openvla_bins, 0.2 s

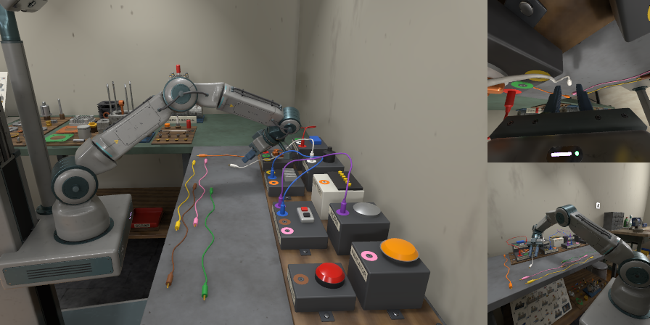R 17 -18 1229, -58 52 62, -55 31 -78, 28. Camera 495, 0 -93 -37

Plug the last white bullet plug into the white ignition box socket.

128 128 128 128 127 129 65
